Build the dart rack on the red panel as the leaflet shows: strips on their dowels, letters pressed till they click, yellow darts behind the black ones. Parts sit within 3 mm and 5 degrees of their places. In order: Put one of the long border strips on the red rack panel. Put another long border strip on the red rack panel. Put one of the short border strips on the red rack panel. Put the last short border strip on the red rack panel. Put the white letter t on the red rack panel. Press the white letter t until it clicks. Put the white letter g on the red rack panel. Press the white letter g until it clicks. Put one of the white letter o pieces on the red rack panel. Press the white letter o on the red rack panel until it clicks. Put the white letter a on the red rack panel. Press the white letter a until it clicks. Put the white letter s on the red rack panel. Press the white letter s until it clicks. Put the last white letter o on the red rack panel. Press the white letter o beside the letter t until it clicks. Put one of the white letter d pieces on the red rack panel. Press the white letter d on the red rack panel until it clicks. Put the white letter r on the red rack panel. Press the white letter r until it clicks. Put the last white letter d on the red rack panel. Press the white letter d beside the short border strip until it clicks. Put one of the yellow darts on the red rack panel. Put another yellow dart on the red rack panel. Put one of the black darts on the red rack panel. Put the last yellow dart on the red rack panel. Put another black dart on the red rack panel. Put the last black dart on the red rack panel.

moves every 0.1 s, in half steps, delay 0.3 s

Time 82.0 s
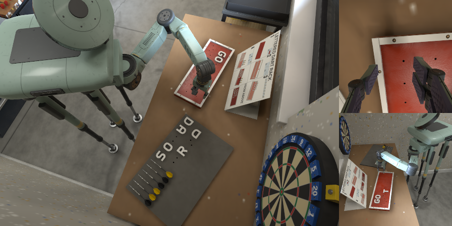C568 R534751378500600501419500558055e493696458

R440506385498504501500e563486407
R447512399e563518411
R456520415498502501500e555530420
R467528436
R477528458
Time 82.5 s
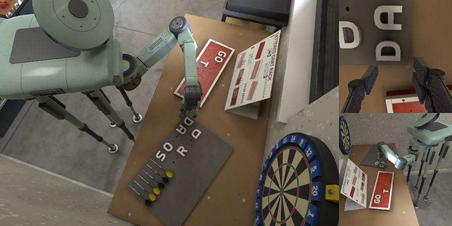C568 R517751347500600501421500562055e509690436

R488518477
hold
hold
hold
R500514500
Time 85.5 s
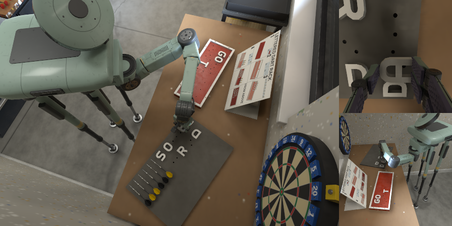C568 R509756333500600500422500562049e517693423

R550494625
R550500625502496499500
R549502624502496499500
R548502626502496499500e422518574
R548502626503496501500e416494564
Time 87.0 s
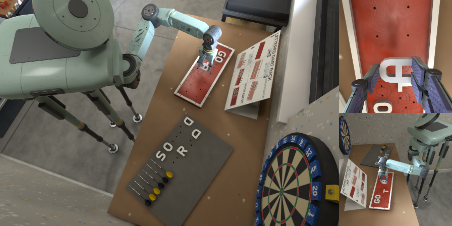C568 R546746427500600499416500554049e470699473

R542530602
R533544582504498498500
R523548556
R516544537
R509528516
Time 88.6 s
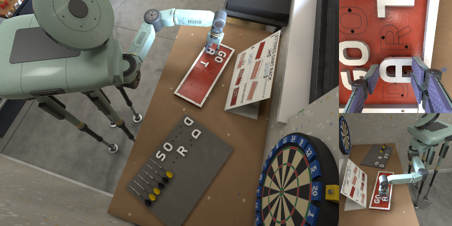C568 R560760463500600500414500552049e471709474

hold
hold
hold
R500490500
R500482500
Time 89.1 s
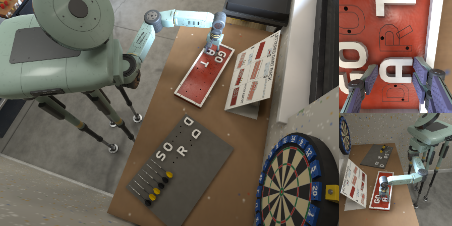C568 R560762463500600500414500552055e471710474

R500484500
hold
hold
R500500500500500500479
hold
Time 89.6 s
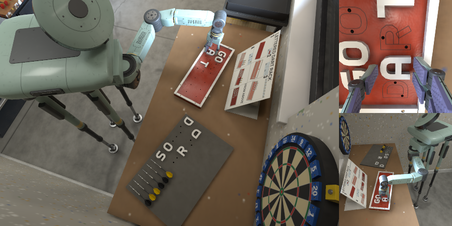C568 R560759463500600500414500552055e471709474

hold
hold
hold
hold
hold
R500506500
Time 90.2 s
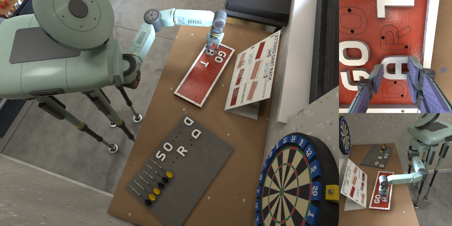C568 R560759463500600500414500552034e471709474

R500512500
R500520500
R500524500
R500526500
hold
hold
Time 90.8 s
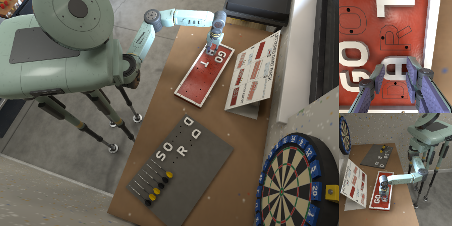C568 R560760463501600500414500552034e471709474

R500504500
R498482496498500501521
R489458476500500500500
R475444450
R460458417
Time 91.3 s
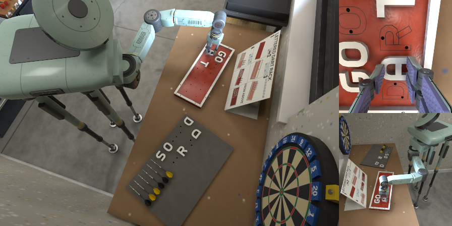C568 R560760463500600500414500552034e471709474

R451482397500502500500
R447496385
R444498380498502501500
R444500385499502503500
R444500385499504503500
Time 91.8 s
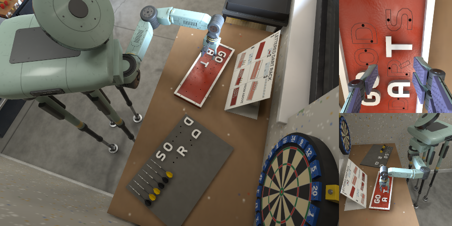C568 R551751444501600501415500552056e467704475

R443500383
R442500381496504502500
R444500380
R445500382498504501500
R444500380
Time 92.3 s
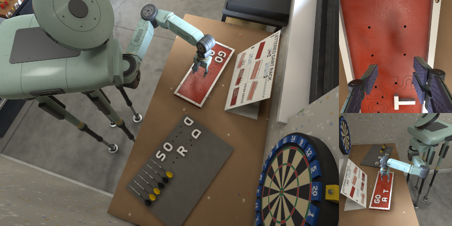C568 R536751413500600501416500554055e469700473

R444500380498504501500
R443500378
R445500382498504501500
R443500383498504501500e584484427
R443500383498504501500e593504416
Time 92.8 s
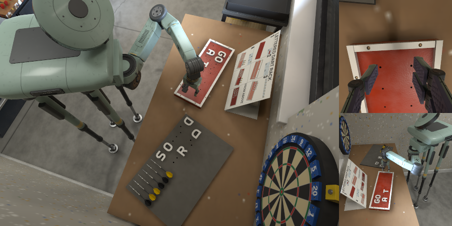C568 R523751385501600501418500557055e482694465

R445500382e591502403
R443502378498504501500e593512386
R444500380e581506377
R444500380498504501500e567498371
R444500380e559510361
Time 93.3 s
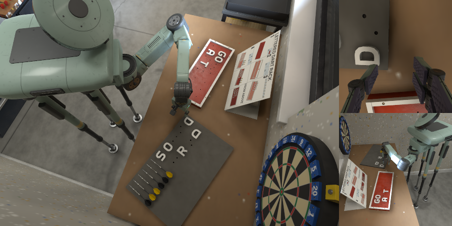C568 R506751351500600501419500559055e504690444

R446500384497502499500e544510363
R445502382
R445504386498502501500
R451512397
R461522416497502499500
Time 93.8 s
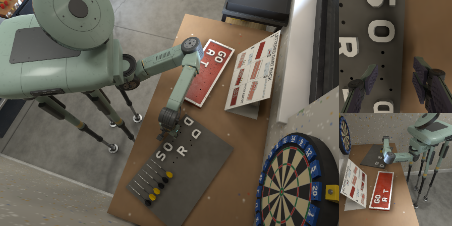C568 R492751320500600501421500561055e521692408

R472528436497502499500
R482526458
R492518477
hold
hold
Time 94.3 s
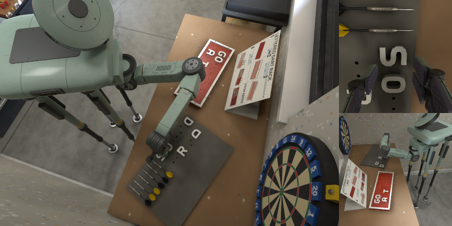C568 R481756297500600501422500562055e522690379

hold
R500514500
R500528500
R500530500
R500520500
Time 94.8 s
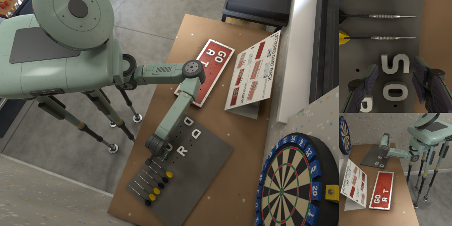C568 R480758296500600500422500562055e522691376

R498514501
R500510500
hold
hold
R500500500500500500480
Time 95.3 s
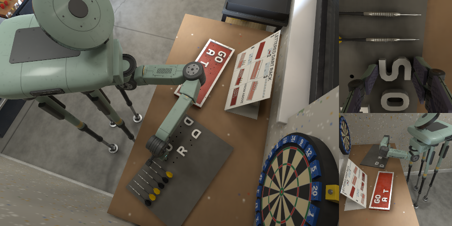C568 R480764296500600500422500562055e523694375

hold
hold
hold
hold
hold
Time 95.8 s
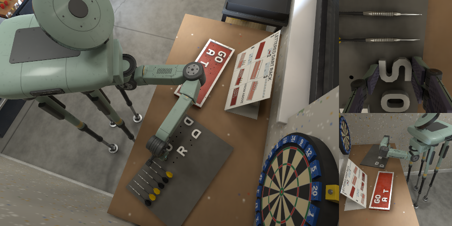C568 R480764296500600500422500562050e523694375

hold
hold
R500478500
R502458504
R511442524
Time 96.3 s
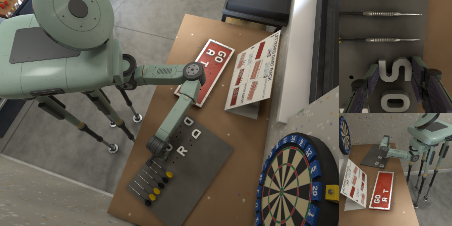C568 R480764296500600500422500562049e523694375

R524444553
R537460585500498500500
R547482609501496502500
R555494623
R557500626503496501500
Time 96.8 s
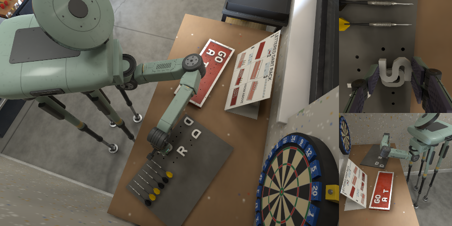C568 R483752303500600499422501562049e522689383

R556502624
R555502623503496501500e461536637
R555502623503496501500
R554502625502496499500
R554500625502496499500
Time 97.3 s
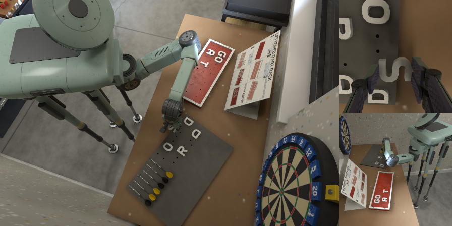C568 R496751331500600499420501560049e519693420

R555500623503496501500
R557502622503496501500e406512596
R559502625502494499500e397500587
R555500623e406506569
R554500621502496499500e407492555
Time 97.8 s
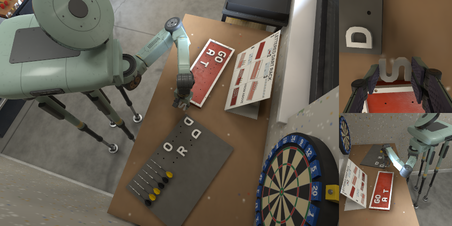C568 R512751367500600499418500557049e501704453

R556502624503496501500e415488544
R555500623502496499500
R556502624502496499500
R554506621e448488517
R550514609502498499500e458482511
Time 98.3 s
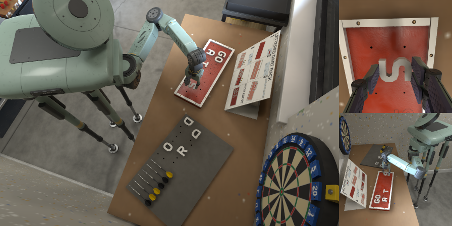C568 R527751400500600499416500554049e476703471

R541520589502498499500e475500509
R533528569502498499500
R522530549
R511520524
R504508507
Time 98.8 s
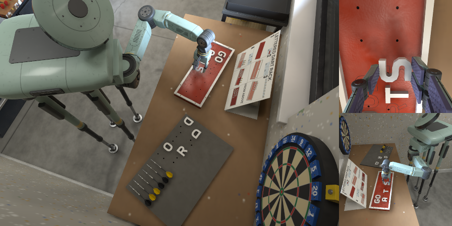C568 R539754427500600499414500552049e464704476

hold
hold
R499508498
R499514498
R500518500
R500516500
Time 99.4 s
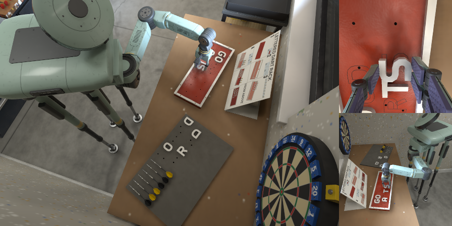C568 R541757432500600500414500551049e463706477

R500514500
R500512500500500500510
R500508500500500500506
hold
hold
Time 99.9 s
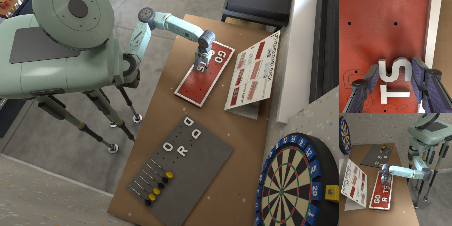C568 R541761432500600500414500551049e463708477

R500496500
R500488500
R500482500
R500486500
R500494500
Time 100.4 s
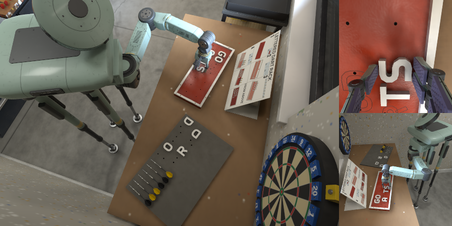C568 R541762432500600500414500551055e463709477

hold
R500500500500500500479
hold
hold
hold
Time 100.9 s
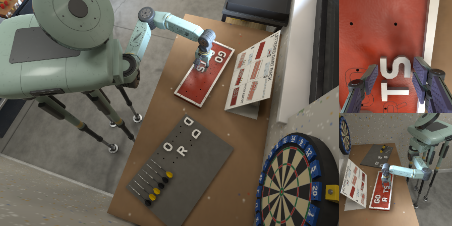C568 R541759432500600500414500551055e463707477

hold
hold
hold
R500506500
R500512500
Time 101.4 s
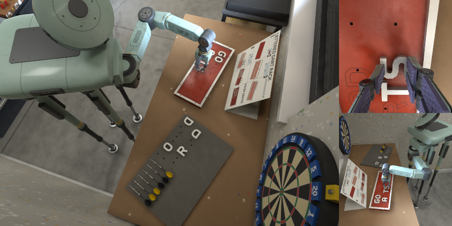C568 R541759432500600500414500551034e463707477

R500518500
R500524500
hold
R500524500
hold
hold
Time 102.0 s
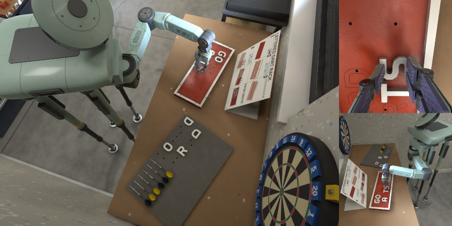C568 R541760432501600500414501551034e463708477

R500504500
R498482496498500501521
R490458473
R478442446
R464458413500502500500
R456482390500504500500
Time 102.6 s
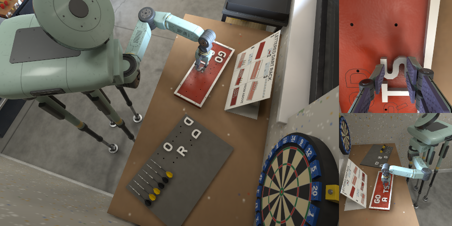C568 R541758431500600499414500551036e463707477

R450496379500504500500
R449500377501504502500
R450500379499504503500
R449500377498504501500
R449500375498504501500
